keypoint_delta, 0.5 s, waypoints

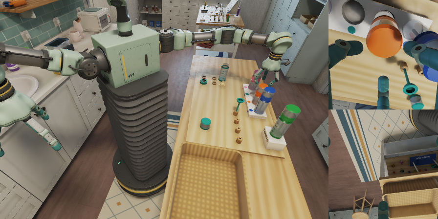R -367 387 304, 0 100 0, 79 0 61, 142, tips 0 -82 147, 71 41 147, -71 41 147. L 588 581 865, 0 100 0, 56 0 -83, 63, tips 0 39 146, 34 -19 146, -34 -20 146. Base. Camera 780, 0 68 73, 100 0 0

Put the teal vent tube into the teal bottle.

R500500501500499499500500499 L387521476532499529467500467t500502501i502499501m499499501 B500500500
